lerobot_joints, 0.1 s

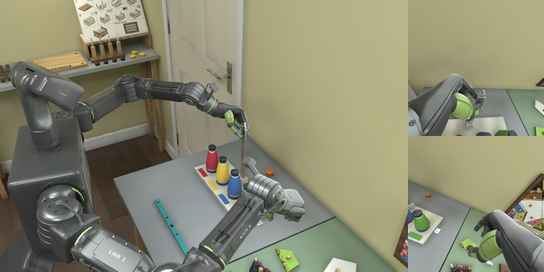R joints 83 52 -68 86 82 -65 31, 595 -236 194, -4 30 -95, 99 13 1, 23, tips 15 20 124, 15 73 125, 7 43 74, -10 40 66, -22 39 59. L joints 89 45 -79 97 61 -53 98, 624 117 232, 24 -66 -71, -93 -38 4, 0, tips 15 -36 124, 16 -55 125, 7 -45 63, -10 -43 56, -22 -41 51. Torso joints 361. Base. Camera 196 -945 978, 22 81 -55, 96 -28 -3
{"right_j1.pos": 82.6, "right_j2.pos": 52.2, "right_j3.pos": -68.1, "right_j4.pos": 86.5, "right_j5.pos": 82.2, "right_j6.pos": -64.8, "right_j7.pos": 31.0, "right_grip.pos": 24, "right_thumb_x.pos": 14.9, "right_thumb_y.pos": 19.9, "right_thumb_z.pos": 124.2, "right_index_x.pos": 15.1, "right_index_y.pos": 73.1, "right_index_z.pos": 124.9, "right_middle_x.pos": 6.6, "right_middle_y.pos": 43.3, "right_middle_z.pos": 73.9, "right_ring_x.pos": -9.9, "right_ring_y.pos": 40.0, "right_ring_z.pos": 65.8, "right_little_x.pos": -21.6, "right_little_y.pos": 38.8, "right_little_z.pos": 59.3, "left_j1.pos": 88.5, "left_j2.pos": 45.1, "left_j3.pos": -79.4, "left_j4.pos": 96.6, "left_j5.pos": 60.6, "left_j6.pos": -53.4, "left_j7.pos": 97.7, "left_grip.pos": 0, "left_thumb_x.pos": 14.9, "left_thumb_y.pos": -35.6, "left_thumb_z.pos": 123.5, "left_index_x.pos": 16.1, "left_index_y.pos": -55.4, "left_index_z.pos": 125.4, "left_middle_x.pos": 6.6, "left_middle_y.pos": -44.8, "left_middle_z.pos": 63.2, "left_ring_x.pos": -10.2, "left_ring_y.pos": -43.3, "left_ring_z.pos": 55.6, "left_little_x.pos": -21.9, "left_little_y.pos": -41.3, "left_little_z.pos": 50.8, "t1.pos": 360.9, "forward.pos": 0.0, "left.pos": 0.0, "turn_left.pos": 0.0}

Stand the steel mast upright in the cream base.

{"right_j1.pos": 82.6, "right_j2.pos": 52.2, "right_j3.pos": -68.1, "right_j4.pos": 86.5, "right_j5.pos": 82.2, "right_j6.pos": -64.8, "right_j7.pos": 31.0, "right_grip.pos": 25, "right_thumb_x.pos": 15.5, "right_thumb_y.pos": 19.8, "right_thumb_z.pos": 124.2, "right_index_x.pos": 15.1, "right_index_y.pos": 73.0, "right_index_z.pos": 124.9, "right_middle_x.pos": 6.6, "right_middle_y.pos": 43.3, "right_middle_z.pos": 73.6, "right_ring_x.pos": -9.9, "right_ring_y.pos": 39.9, "right_ring_z.pos": 65.8, "right_little_x.pos": -20.9, "right_little_y.pos": 39.5, "right_little_z.pos": 59.9, "left_j1.pos": 88.3, "left_j2.pos": 45.2, "left_j3.pos": -79.4, "left_j4.pos": 96.7, "left_j5.pos": 60.4, "left_j6.pos": -53.2, "left_j7.pos": 97.8, "left_grip.pos": 0, "left_thumb_x.pos": 18.3, "left_thumb_y.pos": -48.8, "left_thumb_z.pos": 119.2, "left_index_x.pos": 18.2, "left_index_y.pos": -42.7, "left_index_z.pos": 120.5, "left_middle_x.pos": 6.5, "left_middle_y.pos": -44.4, "left_middle_z.pos": 63.2, "left_ring_x.pos": -10.5, "left_ring_y.pos": -42.7, "left_ring_z.pos": 55.8, "left_little_x.pos": -21.4, "left_little_y.pos": -41.3, "left_little_z.pos": 50.9, "t1.pos": 360.9, "forward.pos": 0.1, "left.pos": 0.1, "turn_left.pos": 0.0}
